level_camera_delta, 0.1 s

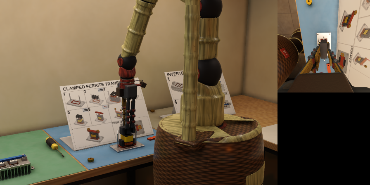R -52 505 1569, 0 100 0, -53 -1 85, 27. Base. Camera 1420, 0 23 97, 100 0 0

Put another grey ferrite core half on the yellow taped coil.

R499500500500501500494
